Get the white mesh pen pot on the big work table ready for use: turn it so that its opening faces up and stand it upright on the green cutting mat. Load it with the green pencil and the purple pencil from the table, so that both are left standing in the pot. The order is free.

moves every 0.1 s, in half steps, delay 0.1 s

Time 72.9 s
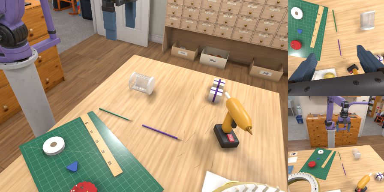C539 R487552390500600500543500590094e420491401

hold
R503512510500500498500
R506530529499500496500
R509552550495500491500
R511568562493500489500
R514576571494500487500
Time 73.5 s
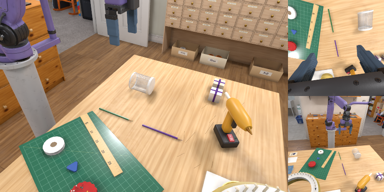C539 R488560398505600498543500590094e419490403

R516580573496500487500
R514580571496500487500
R515580569494500487500
R516582569494500487500
R517582567494500487500
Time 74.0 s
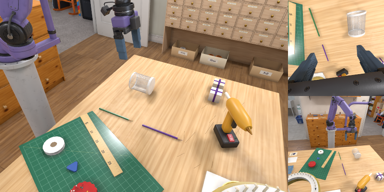C539 R492583417516598492543500590094e425491411

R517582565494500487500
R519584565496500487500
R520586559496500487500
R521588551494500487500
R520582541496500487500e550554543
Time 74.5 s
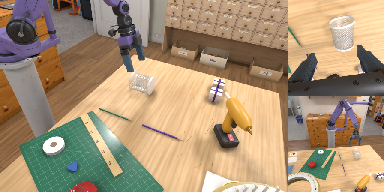C539 R497606435528595486543501590094e440498425

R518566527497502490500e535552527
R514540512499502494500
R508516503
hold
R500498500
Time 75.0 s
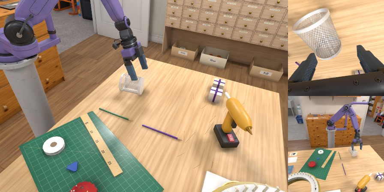C539 R501619440534593484543500590094e449509433

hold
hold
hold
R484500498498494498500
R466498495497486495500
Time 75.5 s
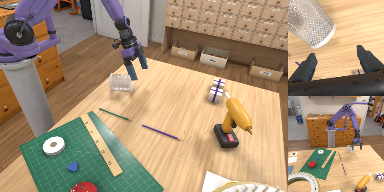C539 R500619440534593484543500590094e449509433

R450496495497478493500
R436496495497472490500
R430496494497470490500e438488479
R428496494497470490500e440486481
R434496497499472492500e442492482
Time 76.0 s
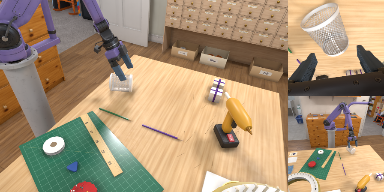C539 R484618438545589491520500598094e436506428

R450496499499478494500
R468498499499486496500
R486500500500494498500
hold
hold
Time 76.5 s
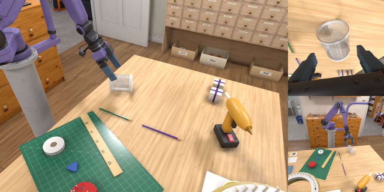C539 R475617438550587497506500600094e425505425

hold
R506510501500498500500
R512522500
R520540499
R526552500
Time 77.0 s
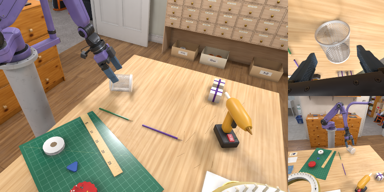C539 R477620438550587497505500600094e426507425

R527552498
R525544497
R516528500
R508514499
R504504501
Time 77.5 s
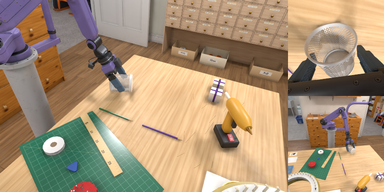C539 R483632437550587497505500600094e434519427

hold
R500500500500500500482
hold
hold
hold
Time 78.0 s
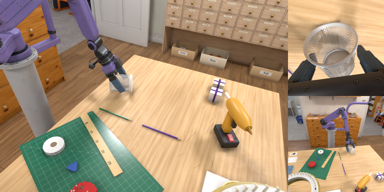C539 R483632437550587498505500600094e434520427

hold
hold
hold
R500500500500500500496
hold
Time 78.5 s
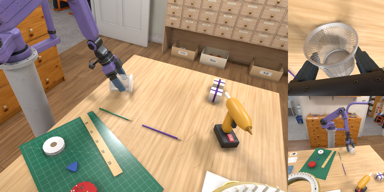C539 R483632437550587498505500600080e434520427

hold
R500484498500502500500
R499470496500506502500
R496464487499518504500
R491464477501530504500
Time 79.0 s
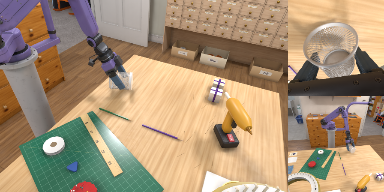C539 R483629437549587497507500600080e433516426

R488470470501534506500
R487476466501536508500
R487480462503538508500
R486484458505538509500
R482488455505536511500
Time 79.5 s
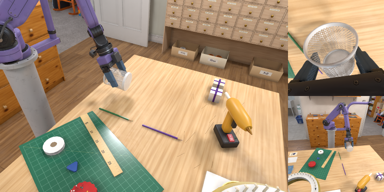C539 R479621427539591483542499591080e435507425

R482490455505536511500
R482492455507536509500
R482494455509534509500
R482494455509534511500
R482494457510536512500
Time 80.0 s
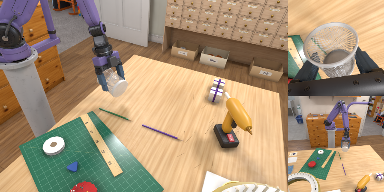C539 R474618415523595479570499572080e437502419

R482496457513534510500
R482498457513534510500
R482498455515534510500
R482498457517532508500
R482498457517532506500
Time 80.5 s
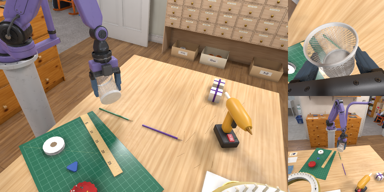C539 R469618403507599487589500545080e440499410

R482498457519532509500
R484500457521530507500
R484500459522530505500
R484500459524528503500
R486500458524528503500
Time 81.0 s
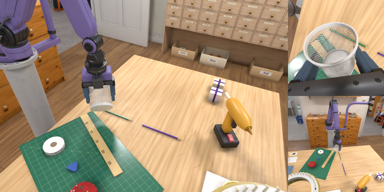C539 R464618391499600505599500517080e437499396

R486502460526528502500
R486502460526528500500
R488502460526526500500
R489502460527524498500
R489502460529524496500
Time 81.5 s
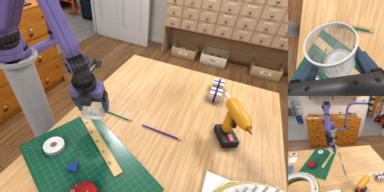C539 R461618380503595530600500491080e433503379

R488502460529524496500
R489504460529524494500
R491504462529522492500
R491504462530522490500
R491506460530522490500
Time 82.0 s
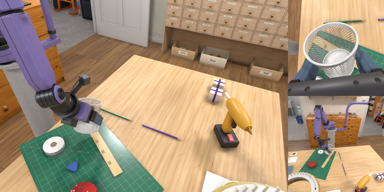C539 R458619370516584552596500471080e427511362

R491508460528520488500
R491508462528518486500
R493512467529518484500
R494516471529518484500
R497516477524514487500
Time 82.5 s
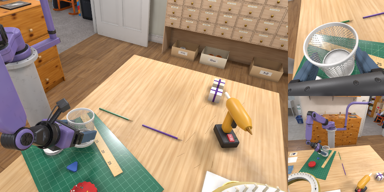C539 R456622359539561569587499451080e419524345

R499514482518510490500
R499508492511506493500
hold
R500500500
hold
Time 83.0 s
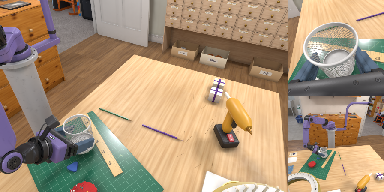C539 R455624356547550573584500446080e416534337

R500502500
R496506499
R490512497
R489520494
R490524497
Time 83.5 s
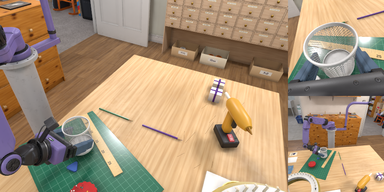C539 R454626355547550573584500446080e415535337

R494520499
R498512498500500500514
R500506498
R500502500
hold
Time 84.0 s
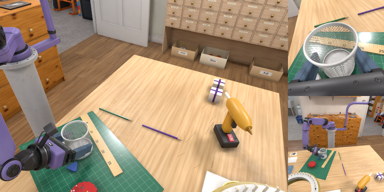C539 R453630355547550573584500446085e415539335

hold
hold
hold
hold
R495486491
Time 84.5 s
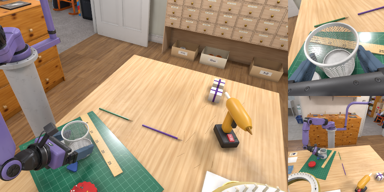C539 R453630355547550573584500446094e415539335

R488468482
R480450471498498502500
R478438467498496502500
R487440476493488505500
R499450490487478508500
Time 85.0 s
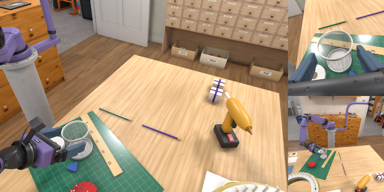C539 R449618348545552573585500448094e410531336

R517460506482472510500
R528470514480470509500
R536480519479468507500
R539486524479470505480
R543492526479470505500
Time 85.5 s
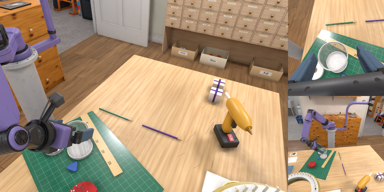C539 R454610350522566571595500470094e418520346

R543498526477470505460
R543500526477470503460
R543502524478470501460
R545504525478470499478
R545506525478470499500
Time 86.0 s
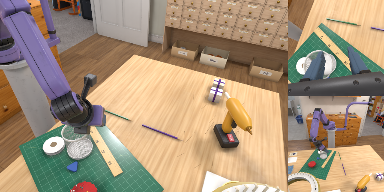C539 R467609358499582557600500502054e431516358

R545508523478470497500
R545508525478468497500
R545510523478470495500
R547512525479470493500
R547514523479470491500
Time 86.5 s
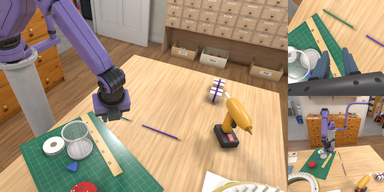C539 R480611364488592537595500531032e441516370

R547516523479470491500
R547516523479470489500
R547518523479470489500
R548520521482470487500
R548522521482470485500
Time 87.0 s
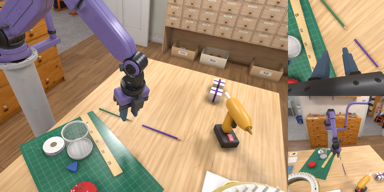C539 R493616371490598514582500557032e450517381

R548524521482470485500
R548526521484470486500
R546530519484470484500
R542536516484470482500
R537540513487470480500e510524514
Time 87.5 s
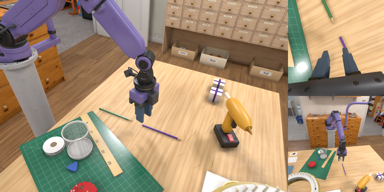C539 R506624376503600497562500578032e456520389

R531542510489470480500
R523536505492476485500
R514526504495484489500
R506512499
R500504500498498498500
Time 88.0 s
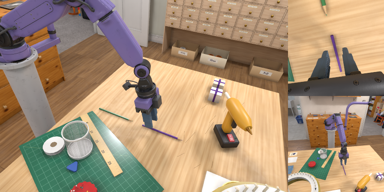C539 R513633379518598492544500590032e459526391

R500500500
hold
R500502500
R503514496
R507526495
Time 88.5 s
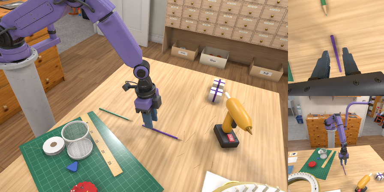C539 R513634379519598491543500590032e459526391

R507526495
R505520497
R502512498
hold
hold
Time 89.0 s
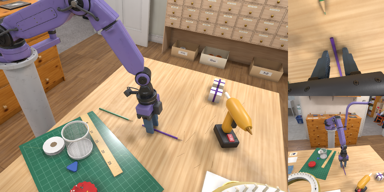C539 R514639378519598491543500590032e461531391

R500500500500500500468
R500500500
hold
hold
hold
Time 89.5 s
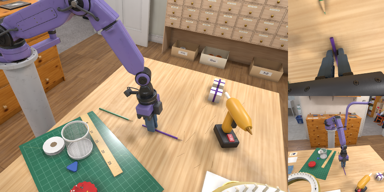C539 R514639378519598491543500590005e461531391

hold
hold
hold
R500482500502500502500
R498462500503498507500
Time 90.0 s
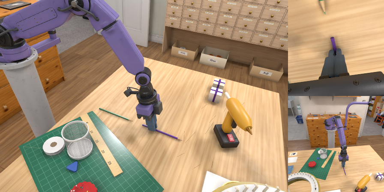C539 R514639378519598491543500590005e461531391

R492440499506494515500
R484424500510490526500
R474418498514486530500
R465418493514486532500
R457420488511486534500
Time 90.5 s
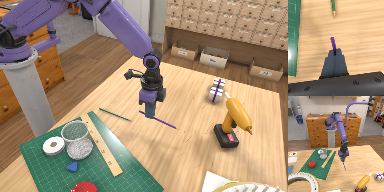C539 R510620377499600500535500594005e458523390

R449424487511486536500
R442428484511486536500
R434432479509486536500
R428438478507486535500
R427442475507486535500
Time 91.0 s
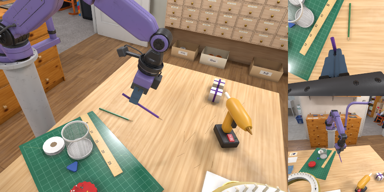C539 R494599372467594508522500597005e455518387

R423448473507486535500
R419452470505486537500
R418456468505486537500
R416462468503486537500
R414468466503486537500
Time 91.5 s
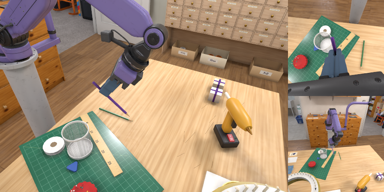C539 R472586364437577506509500600005e451515384

R412474465501486536500
R412482465501486536500
R416488466501486535500
R430494470500488528500
R448500479499490522500
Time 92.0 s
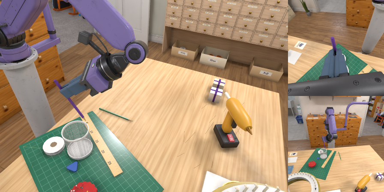C539 R449580355415552497496500600005e446513380

R473502488498494512500
R492500497
R500500500
hold
R500504500
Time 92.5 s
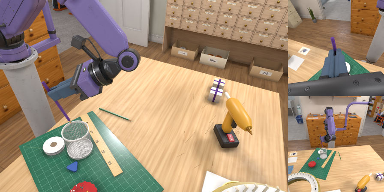C539 R444580353411545493492500600005e445513379

R500514500
R502528500
R504550501e516534488
R508570501
R508580501
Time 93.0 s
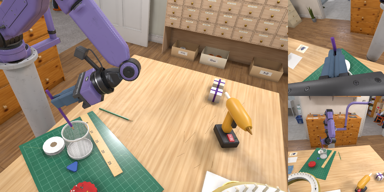C539 R444589352411545494493500600005e448517378

R508580501
R506570501
R504558501
R504536501
R502518500500500500515
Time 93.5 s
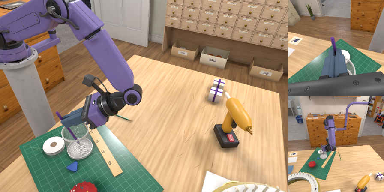C539 R446607353411545494493500600005e455530375

hold
hold
hold
R500500500
hold
